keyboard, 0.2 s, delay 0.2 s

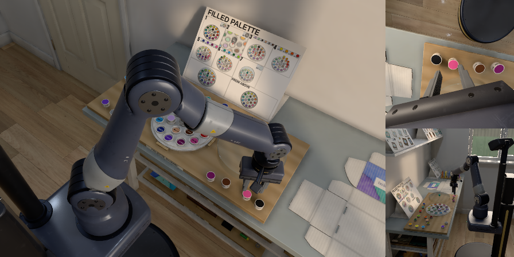R 225 784 446, -1 100 0, -99 -1 12, 38. Base. Camera 867, 4 76 65, 100 -6 0

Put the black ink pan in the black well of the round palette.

> d4 f7 s5
